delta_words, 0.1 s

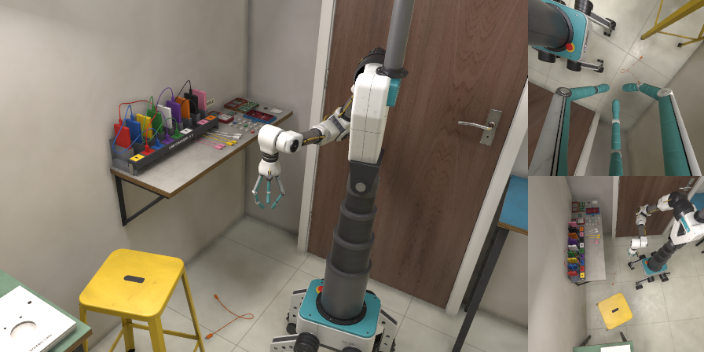R 55 1000 1432, 0 100 0, -85 0 53, 30, tips 0 -22 199, 18 11 200, -18 10 199. Base. Camera 1737, 2 52 85, 100 -4 0

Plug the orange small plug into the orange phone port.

R left 1 down 26 near 1 tipaway 0 close 1t500501500i500500500m500500500 B500500500
